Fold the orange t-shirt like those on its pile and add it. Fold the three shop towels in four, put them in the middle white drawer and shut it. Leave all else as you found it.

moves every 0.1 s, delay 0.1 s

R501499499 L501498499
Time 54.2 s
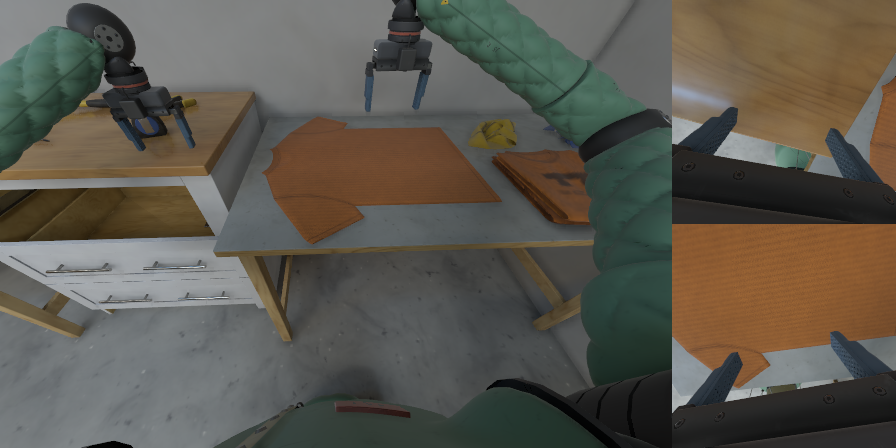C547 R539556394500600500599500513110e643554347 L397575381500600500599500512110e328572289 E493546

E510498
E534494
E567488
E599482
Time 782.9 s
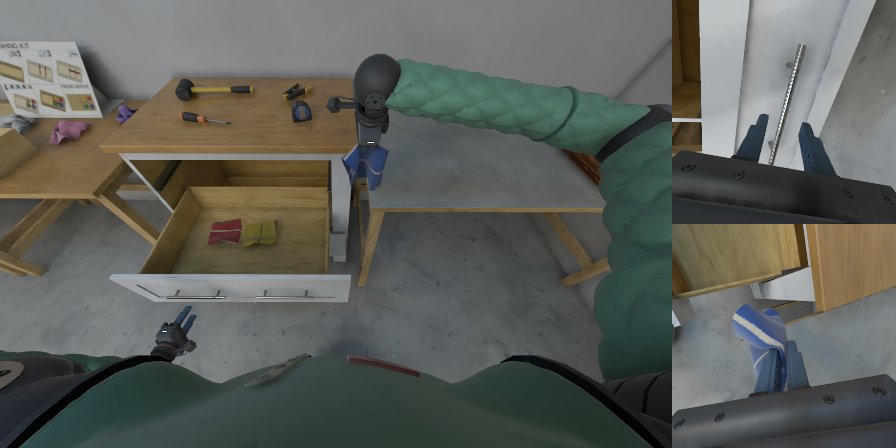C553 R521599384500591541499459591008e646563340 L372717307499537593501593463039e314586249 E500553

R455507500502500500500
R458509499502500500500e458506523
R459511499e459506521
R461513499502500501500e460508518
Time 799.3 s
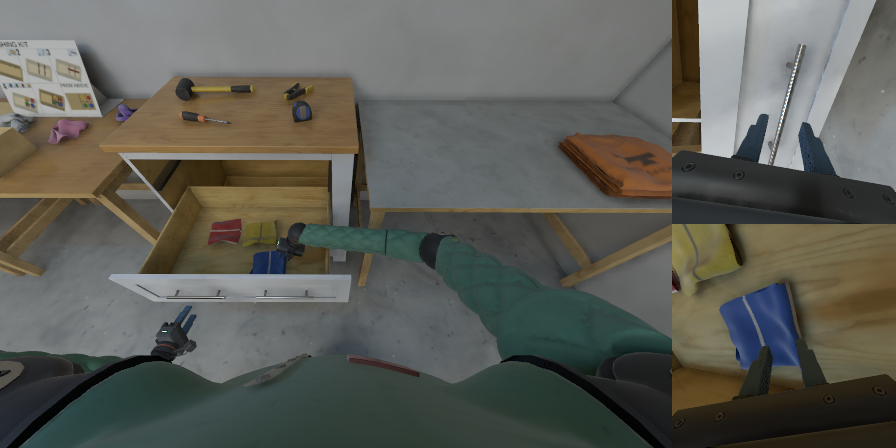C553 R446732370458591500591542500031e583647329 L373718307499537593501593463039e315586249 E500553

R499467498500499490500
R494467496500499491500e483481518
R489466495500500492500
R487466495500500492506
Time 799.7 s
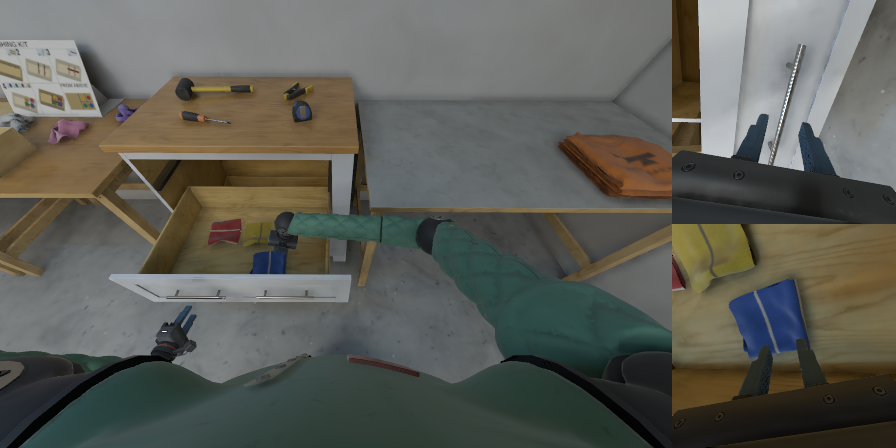C553 R444718369472596500596528500031e580639336 L373718307499537593501593463039e315586248 E500553

R486466495499500492503
R486464495500500492500
R487468495500500492500e474482513
R493479497e481487509
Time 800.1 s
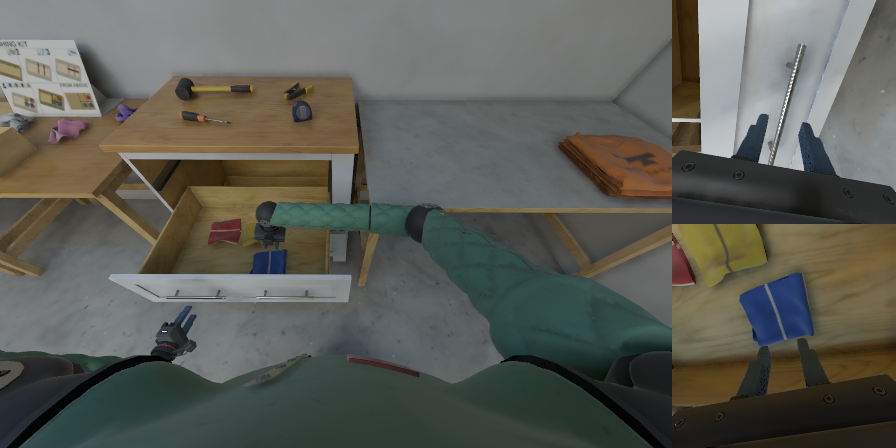C553 R438704367483599500599517500034e571632342 L373718307499537593501593463039e315586248 E500553

hold
hold
hold
R500498499
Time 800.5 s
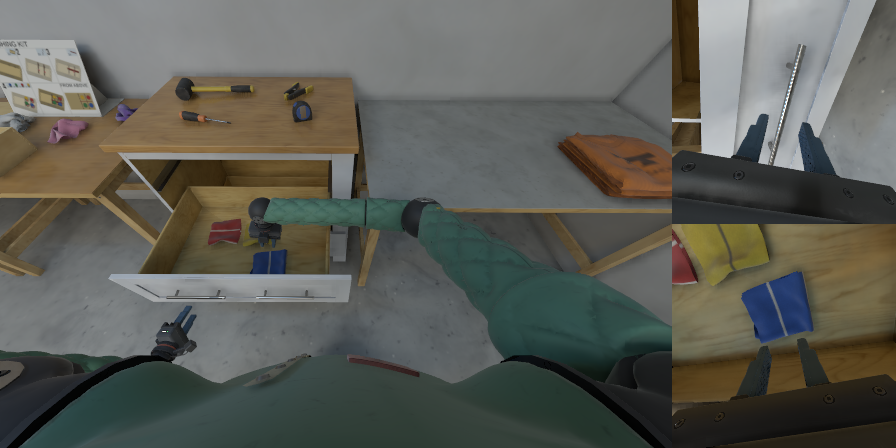C553 R437700366486599500599514500034e568628345 L373718307499537593501593463039e315586248 E500553

hold
hold
hold
R503482497500500498500 L502499501
R505466495500500496500 L502501503
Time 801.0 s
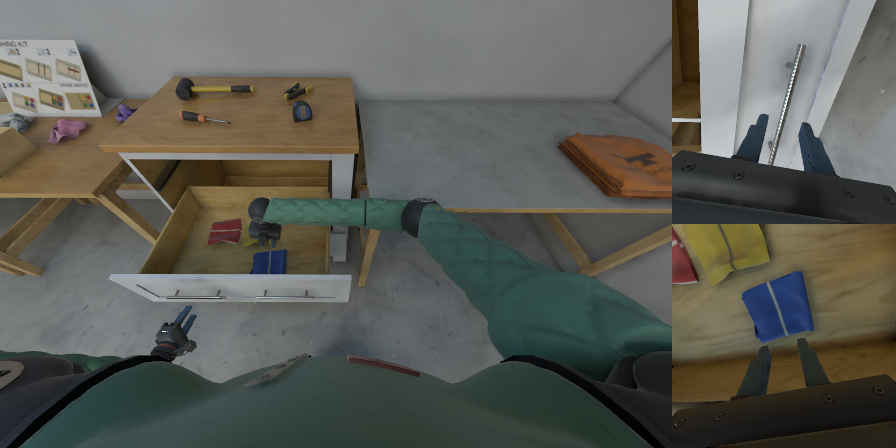C553 R437700366486599500599514500034e568628345 L373718307499537593501593463039e315586248 E500553

R508460494500500495500e498481511 L502501505
R511462492500500495500e500481511 L502501505500501500503
R513463492500500495500e502482510 L502501504
R514463491500500496500e503484509 L502501504
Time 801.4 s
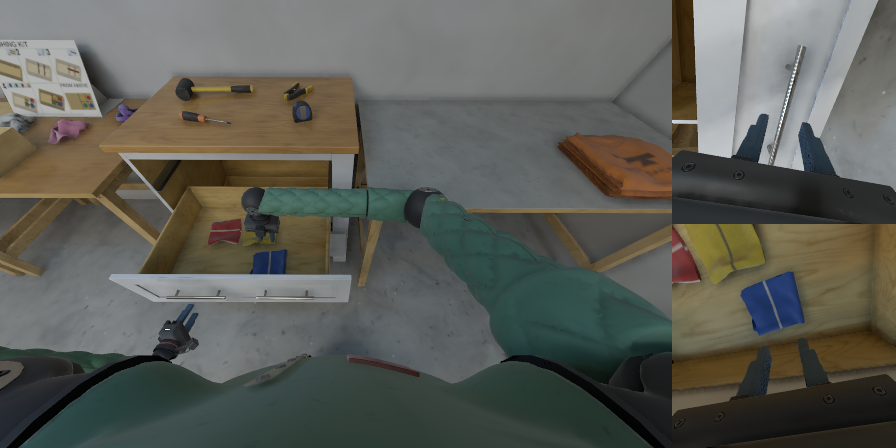C553 R440686364492600500600508500034e569621349 L374719309500537593501593463039e316587249 E500553

R517464490500499497500e508485508 L502501504
R521464490500498498504e514485507 L501501504500500500495
R526464489500497499500e519485506 L501500504
R530465488500497499500e523485505 L501500504
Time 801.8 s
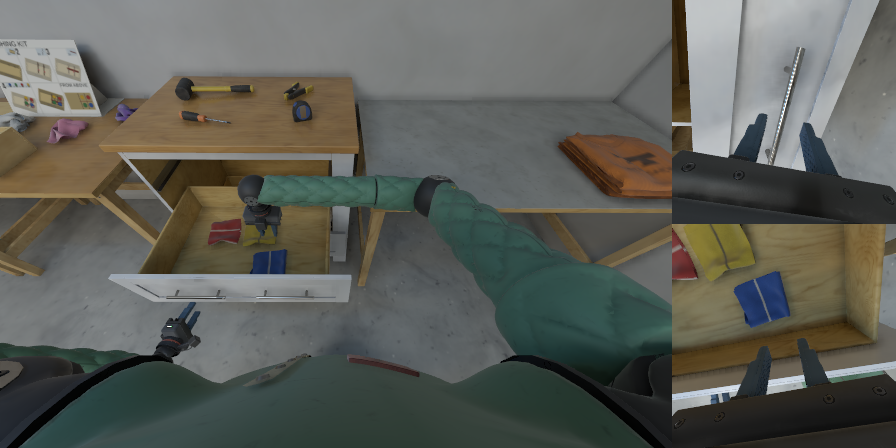C553 R447670360497600500600503502034e575614352 L374720311500537593501593463040e316588251 E500553

R535465488499497498497 L501501504
R537467487499497498500 L501501504
R537469489500497499500 L501501503
R539470489500497499500 L502500503
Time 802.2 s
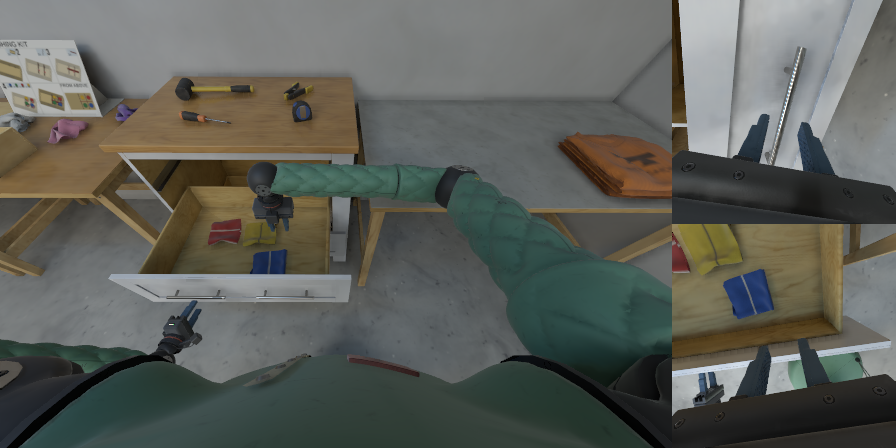C553 R461656355498600500600501506035e587607354 L374721313500537593501593463037e316589251 E500553

R539472490499497499500 L502500503
R539472492499497499500e532483498 L501500503500500501503
R540473492500496499500e534481497 L501500503
R541473492500496499503 L501500503500500500500
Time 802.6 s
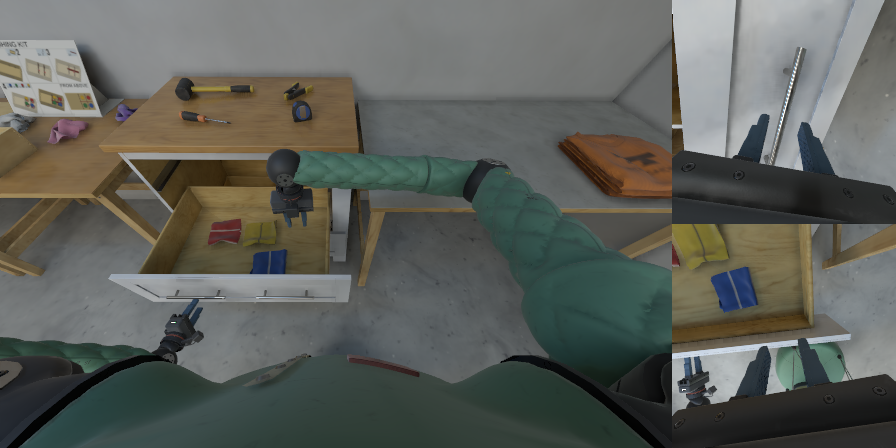C553 R477643351499600500599501511035e603601353 L374721314500537593500593463037e316590252 E500553

R542474493499496500500 L501500502500500500496
R543475493499496500504 L501500502500500500495
R545476493500496500500 L501500502
R543477494500496500500 L501499502
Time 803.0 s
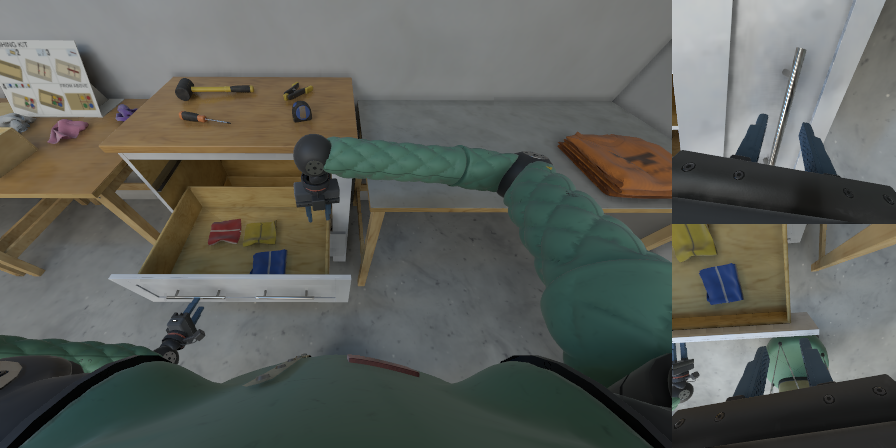C553 R495633348499600500599501517039e620594349 L375722316500538593500593462035e317590253 E500553

R543479495500495499500 L501499503
R541482496500495499500e537485483 L500500503
R540485497500496500500e535484481 L500500503
R539487498499496500505 L500500503500500500503
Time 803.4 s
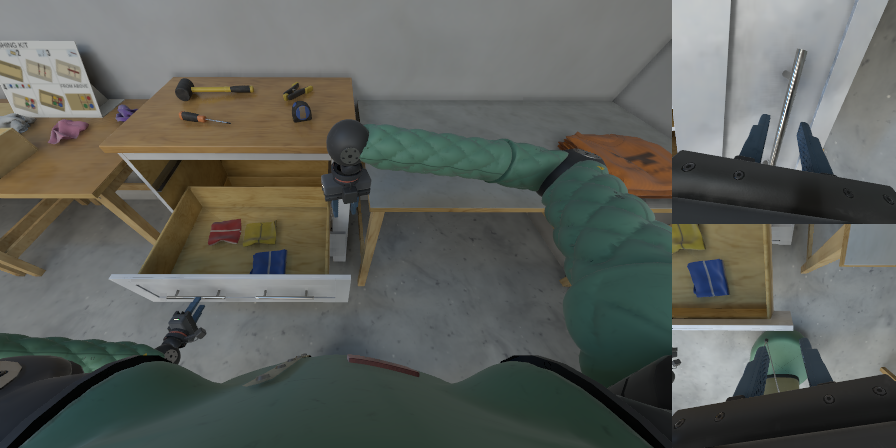C553 R513624346500600500597500524039e638587341 L374723317500538593500593462035e317591254 E500553

R537489500499496500500 L500500503
R535490500500497500503 L501500503
R536490500500497499500 L501500503500500500495
R535490501500496499500 L501500504500500500494
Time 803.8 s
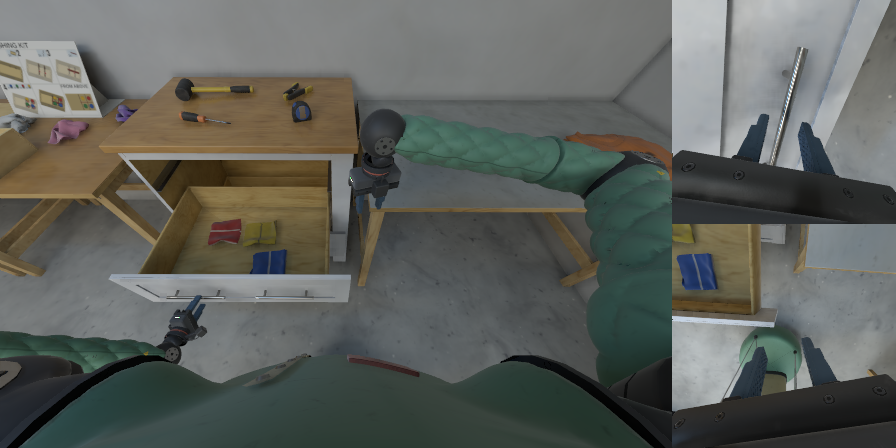C553 R529619346499600500596501529042e653582331 L374723319500538593500593462038e317592255 E500553

R535491502500496500500 L500501504
R533492502500497500500 L500501504
R534492503500497500504 L501500504
R532493503500496500500 L501500504
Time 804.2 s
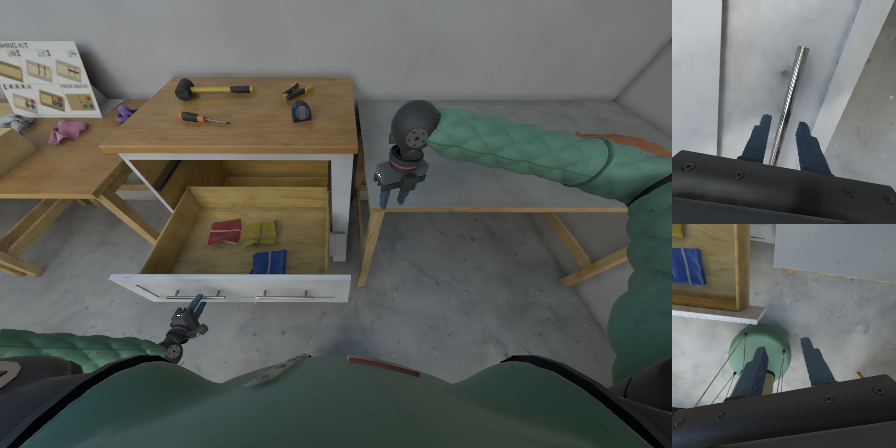C553 R543616347500600500594500534042e665578320 L374724321500538593500593462032e317592255 E500553

R532494504500496500500 L501501505
R531495505500496500500e519490477 L500501505500500500503
R530496506500497500500 L500501505
R528497506500497500500 L500500505
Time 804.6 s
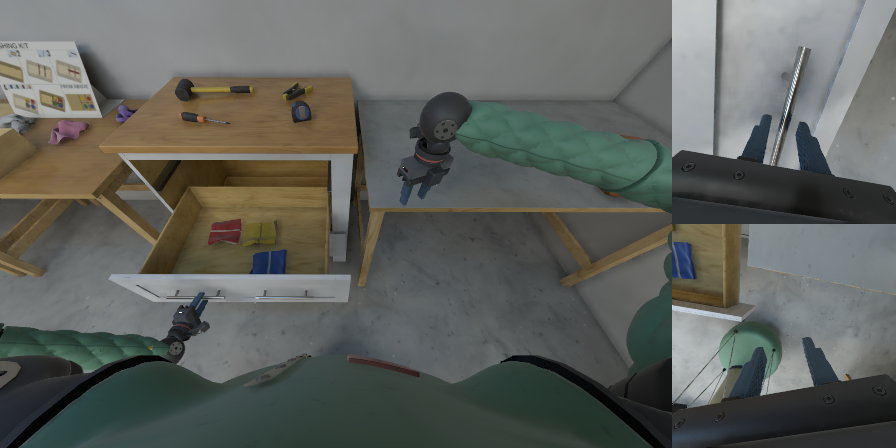C553 R557613350499600500592501540046e675574309 L374725323500538593500593462032e317593256 E500553

R518499503
R506499500500499499503 L500499500500500500495
L500499499
hold
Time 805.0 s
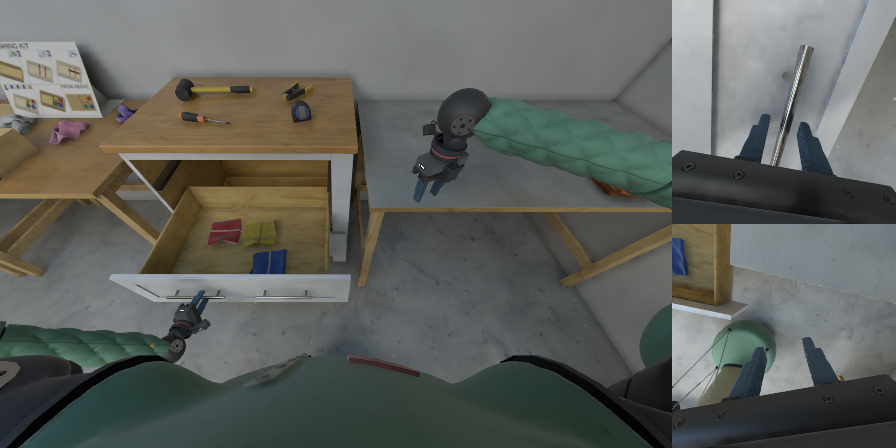C553 R564613351500600499590500543046e679572303 L374725324500538593501593462035e317594257 E500553

R501499499500501500495
hold
hold
hold
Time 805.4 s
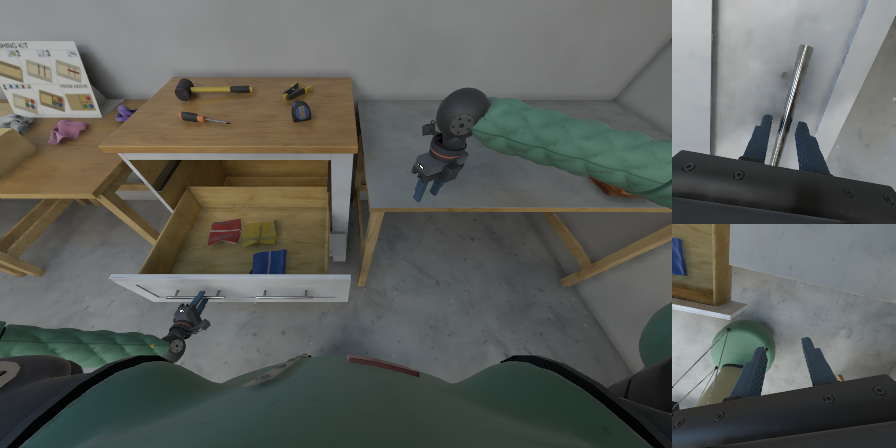C553 R564613351500600499591500542044e679572303 L374725324500538593501593462030e317593257 E500553

hold
hold
hold
L501498499
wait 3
L500498499501500501493
hold
L501498500500500500500
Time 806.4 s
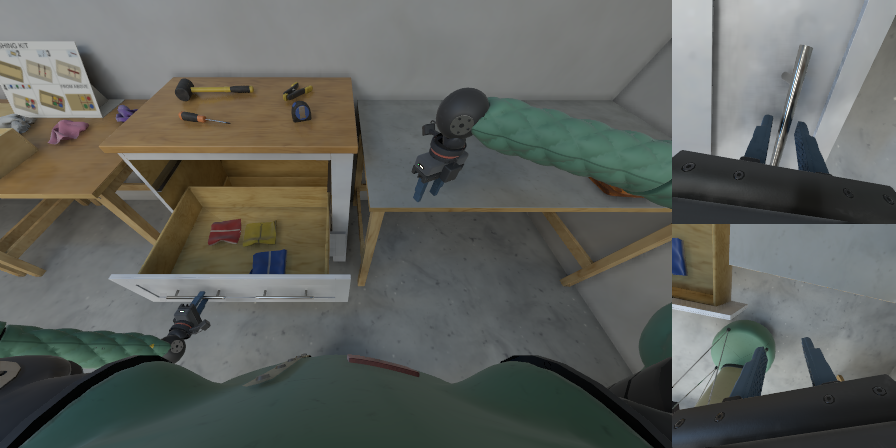C553 R564613351500600499591500542044e679572303 L374725324500537593500593463023e317594257 E500553

L501498500500500500493
L500498500500500500500
L500499499500500500494
hold
